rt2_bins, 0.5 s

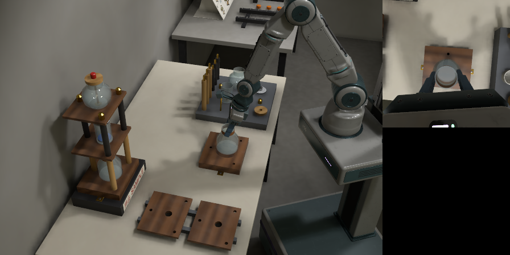R 461 -157 111, 29 -12 -95, -36 -93 0, 51. Base. Camera 944 1205 1325, -18 -75 -64, -97 25 -2

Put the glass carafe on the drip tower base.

0 129 128 125 128 128 128 161 128 128 128
